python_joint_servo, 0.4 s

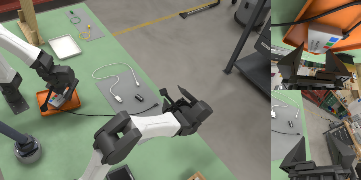R joints -8 20 97 12 37 94, 545 -204 207, 57 73 -38, 66 -14 74, 75. L joints 45 -15 142 39 116 63, 245 169 16, 46 16 -87, -35 94 -2, 71. Camera -55 -616 1035, 45 47 -76, 79 -61 9
right.servo_j([-0.140, 0.348, 1.693, 0.212, 0.641, 1.641])
right.gripper.move(0.075)
left.servo_j([0.790, -0.259, 2.478, 0.679, 2.025, 1.094])
left.gripper.move(0.071)

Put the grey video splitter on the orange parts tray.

left.servo_j([0.797, -0.291, 2.423, 0.765, 2.027, 1.097])
